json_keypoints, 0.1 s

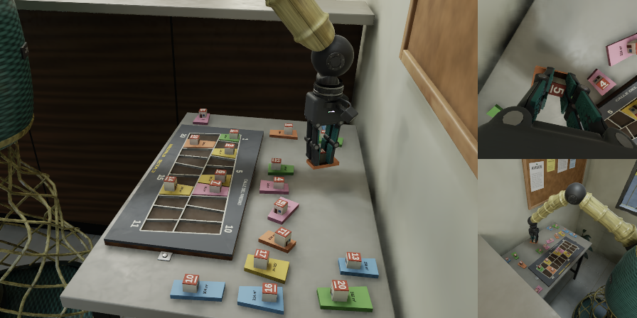R 855 -305 77, 0 0 -100, -100 -3 0, 23. Base. Camera 457 -1090 541, 22 84 -49, 97 -24 1
{"arm": {"points": [855.9, -305.0, 197.2, 877.0, -304.7, 77.1, 834.0, -306.0, 77.3]}, "base": [0.0, 0.0, 0.000]}

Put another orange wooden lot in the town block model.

{"arm": {"points": [826.4, -295.6, 203.9, 834.4, -292.1, 83.7, 815.8, -299.9, 84.0]}, "base": [0.1, 0.0, 0.000]}
